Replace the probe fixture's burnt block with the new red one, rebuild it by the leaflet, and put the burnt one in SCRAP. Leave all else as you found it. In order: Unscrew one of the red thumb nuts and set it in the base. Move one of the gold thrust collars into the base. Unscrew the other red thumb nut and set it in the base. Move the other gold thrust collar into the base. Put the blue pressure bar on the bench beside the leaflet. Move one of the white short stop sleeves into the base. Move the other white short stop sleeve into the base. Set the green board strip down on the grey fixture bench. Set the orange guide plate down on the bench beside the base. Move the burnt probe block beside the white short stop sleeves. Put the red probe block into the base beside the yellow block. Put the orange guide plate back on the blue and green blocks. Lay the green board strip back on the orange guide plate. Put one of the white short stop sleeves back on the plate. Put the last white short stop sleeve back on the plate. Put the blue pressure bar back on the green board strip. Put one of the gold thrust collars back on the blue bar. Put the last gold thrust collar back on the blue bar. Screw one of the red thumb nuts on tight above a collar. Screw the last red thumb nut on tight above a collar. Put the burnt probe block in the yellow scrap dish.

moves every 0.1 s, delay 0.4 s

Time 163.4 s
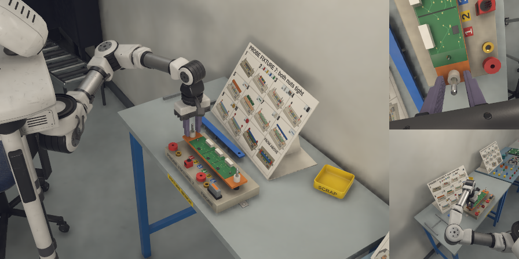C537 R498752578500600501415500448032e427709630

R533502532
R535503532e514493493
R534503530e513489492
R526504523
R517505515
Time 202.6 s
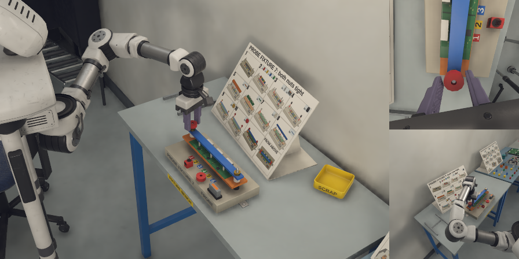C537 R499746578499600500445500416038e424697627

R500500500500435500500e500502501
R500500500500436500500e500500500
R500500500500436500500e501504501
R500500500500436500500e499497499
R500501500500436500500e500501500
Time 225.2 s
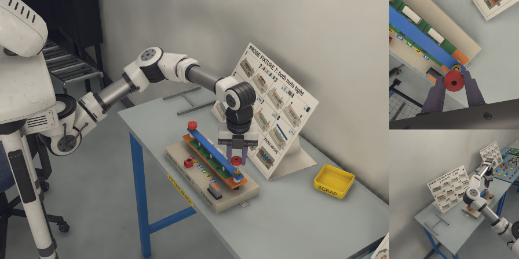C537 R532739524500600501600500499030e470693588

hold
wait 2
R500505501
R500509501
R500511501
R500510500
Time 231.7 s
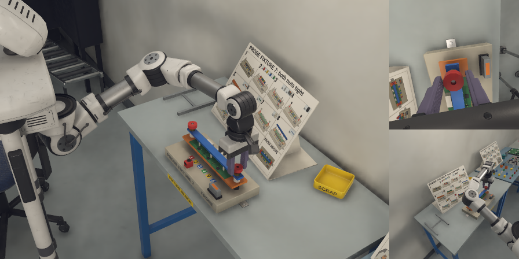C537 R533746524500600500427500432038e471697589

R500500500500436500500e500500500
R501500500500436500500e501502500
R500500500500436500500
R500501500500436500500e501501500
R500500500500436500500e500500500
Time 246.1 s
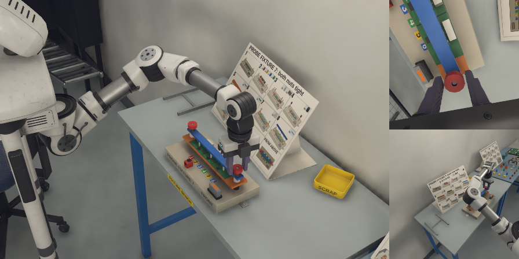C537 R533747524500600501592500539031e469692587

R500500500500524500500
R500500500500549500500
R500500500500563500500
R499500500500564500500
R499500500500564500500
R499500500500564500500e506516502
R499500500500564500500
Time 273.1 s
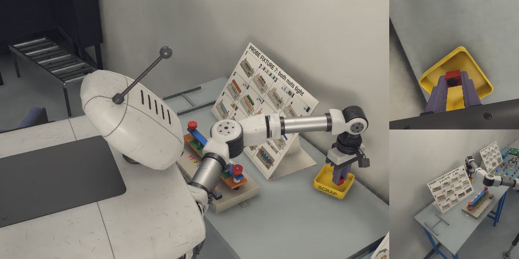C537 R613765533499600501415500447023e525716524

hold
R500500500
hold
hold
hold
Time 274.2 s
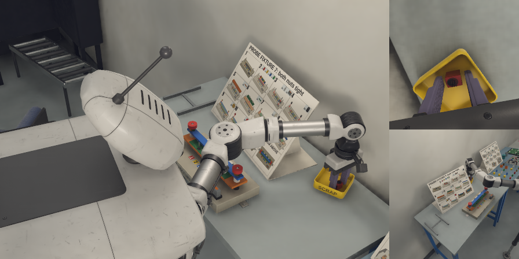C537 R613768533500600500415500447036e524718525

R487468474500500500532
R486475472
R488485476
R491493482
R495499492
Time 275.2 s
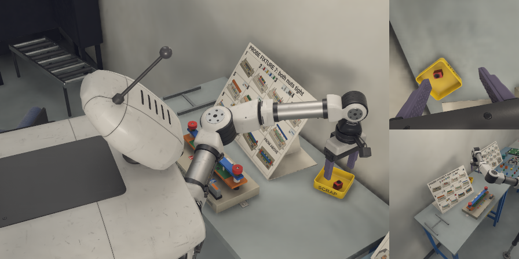C537 R605742518500600501415501447080e518704523

hold
hold
hold
hold
hold
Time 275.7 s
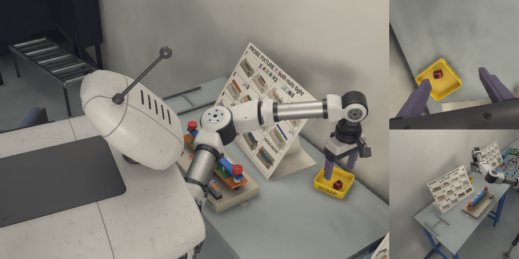C537 R605742517500600501415500447080e518704523

hold
hold
hold
hold
hold
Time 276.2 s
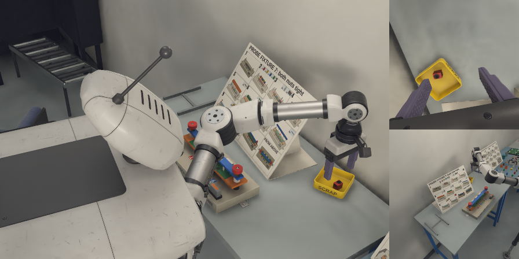C537 R605742517500600501415500447080e518704523

done
